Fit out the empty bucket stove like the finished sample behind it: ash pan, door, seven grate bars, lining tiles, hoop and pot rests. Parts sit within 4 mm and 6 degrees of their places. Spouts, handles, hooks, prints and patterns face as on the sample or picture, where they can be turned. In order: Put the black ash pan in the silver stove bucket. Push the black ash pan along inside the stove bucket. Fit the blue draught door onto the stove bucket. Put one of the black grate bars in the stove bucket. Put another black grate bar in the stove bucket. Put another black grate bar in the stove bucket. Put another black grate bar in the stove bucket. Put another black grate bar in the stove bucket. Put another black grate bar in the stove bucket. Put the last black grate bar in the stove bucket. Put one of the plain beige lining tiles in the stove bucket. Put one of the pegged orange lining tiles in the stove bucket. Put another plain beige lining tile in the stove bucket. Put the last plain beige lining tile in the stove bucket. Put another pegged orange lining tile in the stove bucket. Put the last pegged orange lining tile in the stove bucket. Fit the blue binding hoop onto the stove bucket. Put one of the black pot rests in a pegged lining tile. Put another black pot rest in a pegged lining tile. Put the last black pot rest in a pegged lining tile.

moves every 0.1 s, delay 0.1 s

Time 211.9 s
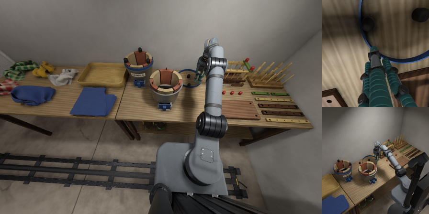C557 R582661424500600499456501590027e571584367

hold
hold
R501509500
R502518501
R502522501
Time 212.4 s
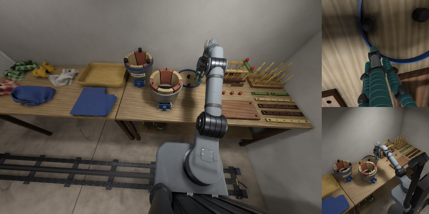C557 R582664424500600499456501590027e571585368

R502521501501500500500
R501519500
R501516501
R500513501
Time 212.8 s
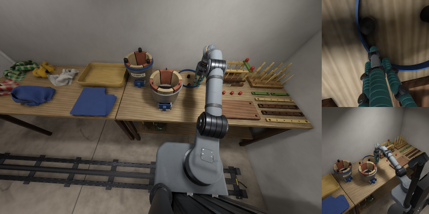C557 R583672424500600499456501590027e572588368

R500510501
R499506500
hold
R500502500500500500490
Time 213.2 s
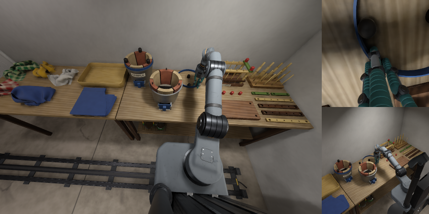C557 R583676425500600500456500590027e572589369

R500502500500500500490
R500502500500500500490
R500502500500500500475
hold
